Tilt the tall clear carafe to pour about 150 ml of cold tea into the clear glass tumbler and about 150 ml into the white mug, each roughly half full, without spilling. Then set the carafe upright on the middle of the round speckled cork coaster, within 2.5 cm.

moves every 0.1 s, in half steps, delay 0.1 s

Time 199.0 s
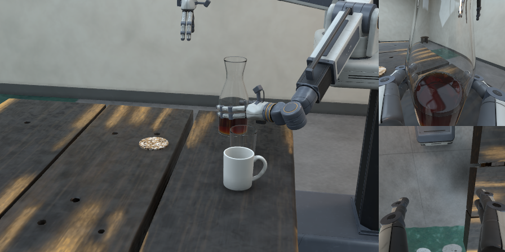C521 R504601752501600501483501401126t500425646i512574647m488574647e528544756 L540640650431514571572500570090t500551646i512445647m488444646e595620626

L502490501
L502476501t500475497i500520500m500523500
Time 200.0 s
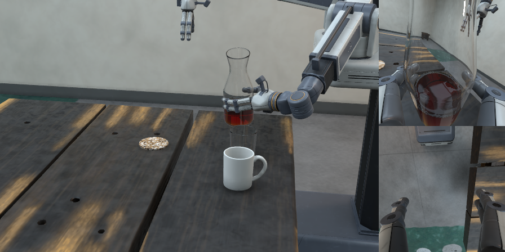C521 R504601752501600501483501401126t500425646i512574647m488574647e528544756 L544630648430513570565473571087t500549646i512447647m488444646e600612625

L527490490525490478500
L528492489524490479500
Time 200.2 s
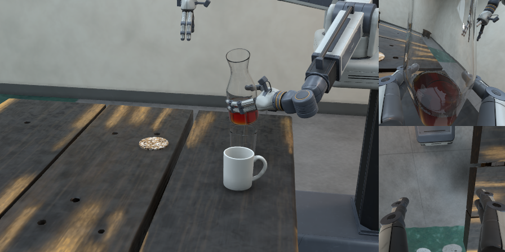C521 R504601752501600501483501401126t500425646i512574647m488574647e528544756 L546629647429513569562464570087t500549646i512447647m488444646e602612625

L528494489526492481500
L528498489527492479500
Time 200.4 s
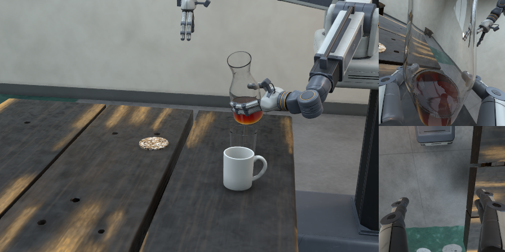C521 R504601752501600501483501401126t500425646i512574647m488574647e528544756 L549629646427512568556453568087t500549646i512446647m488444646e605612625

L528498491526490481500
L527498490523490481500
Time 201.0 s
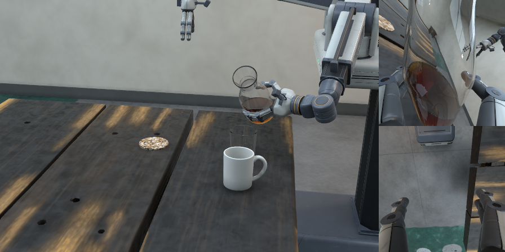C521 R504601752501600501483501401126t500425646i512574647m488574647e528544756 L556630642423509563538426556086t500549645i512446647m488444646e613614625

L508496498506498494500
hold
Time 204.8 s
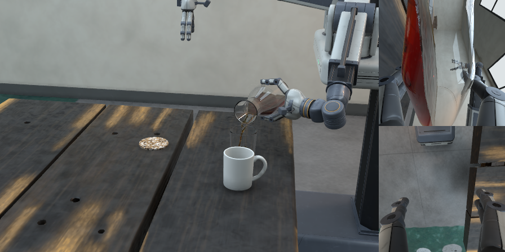C521 R504601752501600501483501401126t500425646i512574647m488574647e528544756 L563627638426501567502400504086t500547645i512445646m488443646e616616619

L502490501503500499500
L502490501
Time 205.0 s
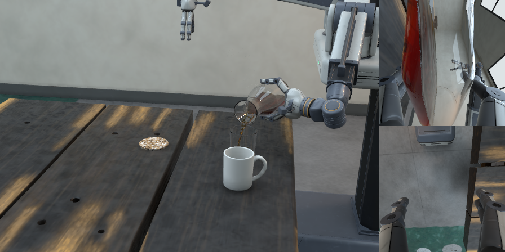C521 R504601752501600501483501401126t500425646i512574647m488574647e528544756 L563627638426501567502400503086t500547645i512445646m488443646e616616619

L502490501501500498500
hold
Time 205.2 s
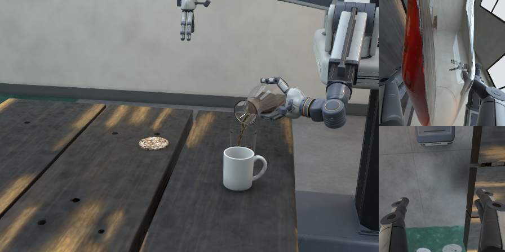C521 R504601752501600501483501401126t500425646i512574647m488574647e528544756 L563626638426501567501400502086t500547645i512445646m488443646e616615619

L502492501503500499500
L502490501504500498500
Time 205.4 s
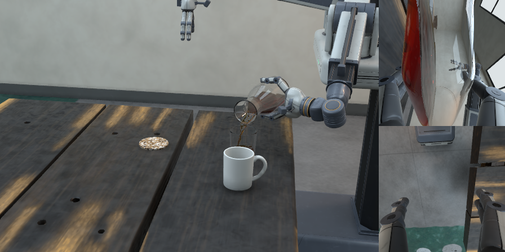C521 R504601752501600501483501401126t500425646i512574647m488574647e528544756 L563626638426500567501400502086t500547645i512445646m488443646e616615619

L502490501
L502490501501500498500
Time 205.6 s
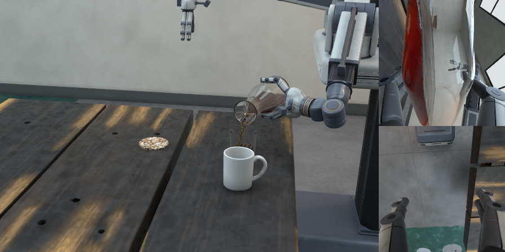C521 R504601752501600501483501401126t500425646i512574647m488574647e528544756 L563625638426500567500400500086t500547645i512445646m488443646e616615619

L502490501
L502490501501500498500
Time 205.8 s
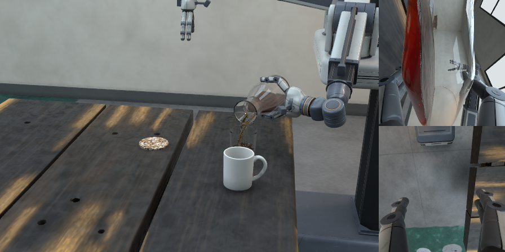C521 R504601752501600501483501401126t500425646i512574647m488574647e528544756 L563625638426500567500400499086t500547645i512445646m488443646e616615618

L502490501503500499500
hold
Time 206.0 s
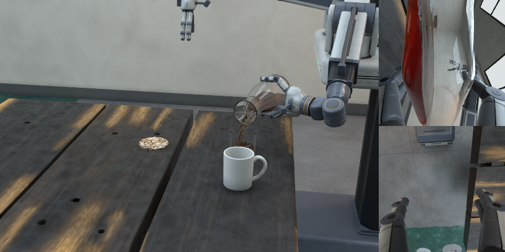C521 R504601752501600501483501401126t500425646i512574647m488574647e528544756 L563625638426500567499400499086t500547645i512445646m488443646e616614618

L502498501497500501500
L502504504492500502500
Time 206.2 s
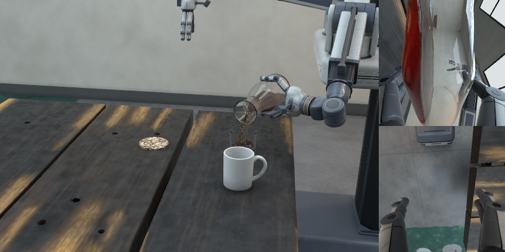C521 R504601752501600501483501401126t500425646i512574647m488574647e528544756 L563624637426499567499400498086t500547645i512445646m488443646e616615618

L502514504487500506500
L502522504483500509500
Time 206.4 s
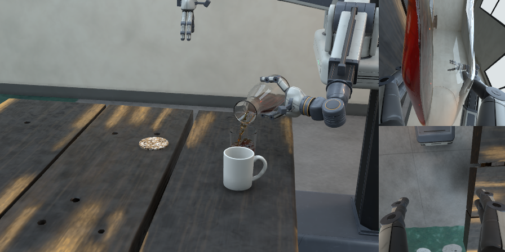C521 R504601752501600501483501401126t500425646i512574647m488574647e528544756 L563625638426500567500400500086t500547645i512445646m488443646e616615618

L502528501479500511500
L501530498474500512500
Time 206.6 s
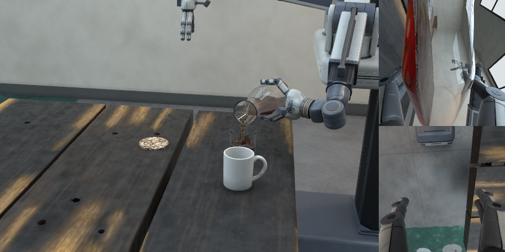C521 R504601752501600501483501401126t500425646i512574647m488574647e528544756 L563628638426502567503400506086t500547645i512445646m488443646e616616618

L499522495473500514500
L497512493474500512500
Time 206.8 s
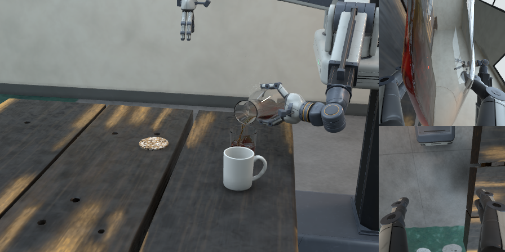C521 R504601752501600501483501401126t500425646i512574647m488574647e528544756 L563632637426504567508402515086t500547645i512445646m488443646e616618618

L497502493475500511500
L499498495477500512500
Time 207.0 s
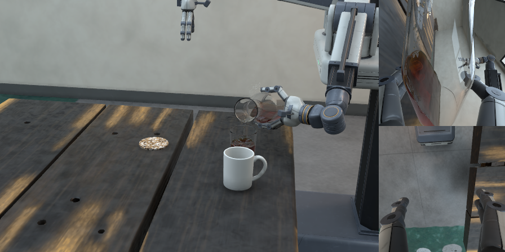C521 R504601752501600501483501401126t500425646i512574647m488574647e528544756 L562634636426507566513404525086t500547645i512445646m488443646e616619617

L499494495477500512500
L499494495479500511500
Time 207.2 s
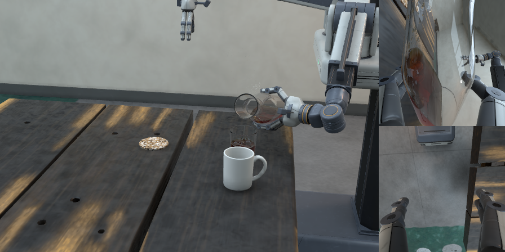C521 R504601752501600501483501401126t500425646i512574647m488574647e528544756 L562635636425509566517407533086t500547645i512445646m488443646e615618617

hold
L502494501497500501500
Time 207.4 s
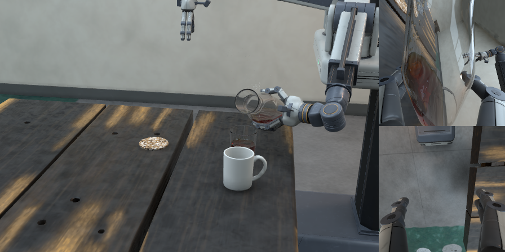C521 R504601752501600501483501401126t500425646i512574647m488574647e528544756 L562635635425511565521411540086t500547645i512445646m488443646e615617617

hold
hold
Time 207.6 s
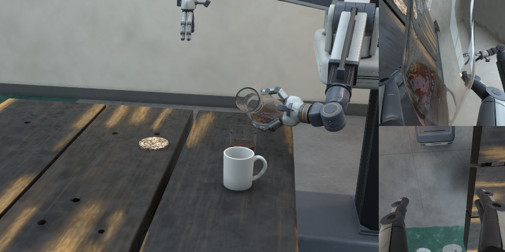C521 R504601752501600501483501401126t500425646i512574647m488574647e528544756 L562635635425511565522412541086t500547645i512445646m488443646e615617617

hold
hold
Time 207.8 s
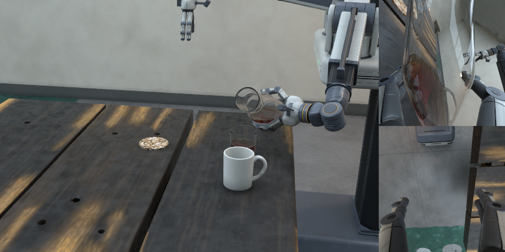C521 R504601752501600501483501401126t500425646i512574647m488574647e528544756 L562635635425512565522412541086t500547645i512445646m488443646e615617617

hold
hold
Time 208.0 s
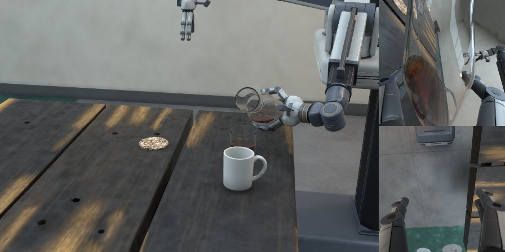C521 R504601752501600501483501401126t500425646i512574647m488574647e528544756 L562635635425512565522412541086t500547645i512445646m488443646e615617617

hold
hold
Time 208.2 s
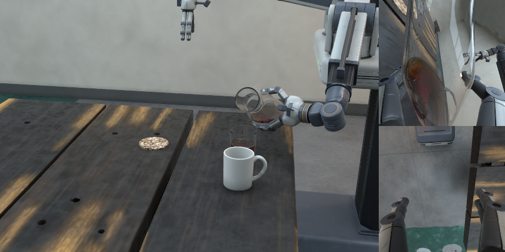C521 R504601752501600501483501401126t500425646i512574647m488574647e528544756 L562635635425512565522412541086t500547645i512445646m488443646e615617617

hold
L505492496495498501500
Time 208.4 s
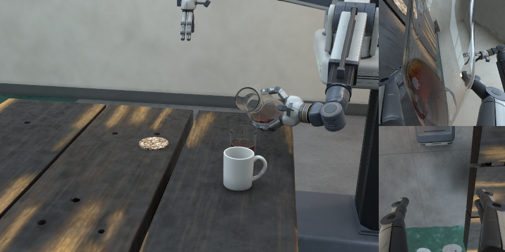C521 R504601752501600501483501401126t500425646i512574647m488574647e528544756 L562635635425512565522412541086t500547645i512445646m488443646e615617617

L509490489490498505500
L512486479487496506500
